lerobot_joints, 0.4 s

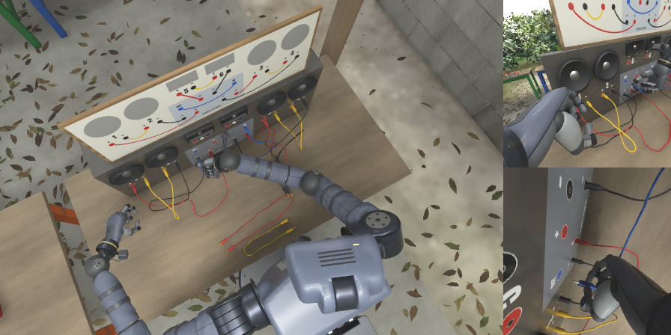R joints 44 -1 -52 73 34 -70 165, 604 142 137, 45 81 -37, -6 -38 -92, 0, tips 16 36 105, 19 56 108, 7 45 62, -10 43 56, -22 42 51. L joints -4 59 9 88 112 -54 -29, 506 418 205, 15 -57 -81, -93 20 -31, 12, tips 17 -28 106, 17 -66 108, 7 -44 74, -10 -40 66, -21 -39 60. Torso joints 805. Base. Camera 171 118 1355, 25 -13 -96, -47 -88 0
{"right_j1.pos": 43.9, "right_j2.pos": -1.3, "right_j3.pos": -52.2, "right_j4.pos": 72.6, "right_j5.pos": 34.0, "right_j6.pos": -69.7, "right_j7.pos": 165.0, "right_grip.pos": 0, "right_thumb_x.pos": 16.0, "right_thumb_y.pos": 36.4, "right_thumb_z.pos": 105.0, "right_index_x.pos": 19.0, "right_index_y.pos": 55.9, "right_index_z.pos": 107.9, "right_middle_x.pos": 6.7, "right_middle_y.pos": 45.3, "right_middle_z.pos": 62.5, "right_ring_x.pos": -9.9, "right_ring_y.pos": 42.9, "right_ring_z.pos": 56.0, "right_little_x.pos": -21.9, "right_little_y.pos": 42.0, "right_little_z.pos": 50.6, "left_j1.pos": -3.9, "left_j2.pos": 59.4, "left_j3.pos": 8.8, "left_j4.pos": 88.0, "left_j5.pos": 112.3, "left_j6.pos": -53.7, "left_j7.pos": -29.4, "left_grip.pos": 12, "left_thumb_x.pos": 17.0, "left_thumb_y.pos": -28.2, "left_thumb_z.pos": 106.3, "left_index_x.pos": 17.3, "left_index_y.pos": -65.8, "left_index_z.pos": 108.2, "left_middle_x.pos": 6.6, "left_middle_y.pos": -43.9, "left_middle_z.pos": 74.1, "left_ring_x.pos": -10.0, "left_ring_y.pos": -40.3, "left_ring_z.pos": 65.9, "left_little_x.pos": -21.5, "left_little_y.pos": -39.2, "left_little_z.pos": 59.7, "t1.pos": 804.6, "forward.pos": 0.0, "left.pos": 0.0, "turn_left.pos": 0.0}

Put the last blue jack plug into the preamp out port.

{"right_j1.pos": 46.3, "right_j2.pos": -1.6, "right_j3.pos": -53.7, "right_j4.pos": 69.0, "right_j5.pos": 36.2, "right_j6.pos": -67.4, "right_j7.pos": 164.7, "right_grip.pos": 0, "right_thumb_x.pos": 21.1, "right_thumb_y.pos": 60.3, "right_thumb_z.pos": 89.0, "right_index_x.pos": 23.9, "right_index_y.pos": 32.0, "right_index_z.pos": 89.5, "right_middle_x.pos": 6.7, "right_middle_y.pos": 45.3, "right_middle_z.pos": 62.4, "right_ring_x.pos": -10.0, "right_ring_y.pos": 42.7, "right_ring_z.pos": 55.9, "right_little_x.pos": -21.5, "right_little_y.pos": 42.0, "right_little_z.pos": 50.5, "left_j1.pos": -3.8, "left_j2.pos": 59.5, "left_j3.pos": 8.8, "left_j4.pos": 87.9, "left_j5.pos": 112.3, "left_j6.pos": -53.7, "left_j7.pos": -29.4, "left_grip.pos": 12, "left_thumb_x.pos": 17.4, "left_thumb_y.pos": -27.9, "left_thumb_z.pos": 106.7, "left_index_x.pos": 17.1, "left_index_y.pos": -65.6, "left_index_z.pos": 108.2, "left_middle_x.pos": 6.6, "left_middle_y.pos": -44.0, "left_middle_z.pos": 74.2, "left_ring_x.pos": -10.0, "left_ring_y.pos": -40.3, "left_ring_z.pos": 65.6, "left_little_x.pos": -20.9, "left_little_y.pos": -39.0, "left_little_z.pos": 59.3, "t1.pos": 803.7, "forward.pos": 0.0, "left.pos": 0.0, "turn_left.pos": 0.0}
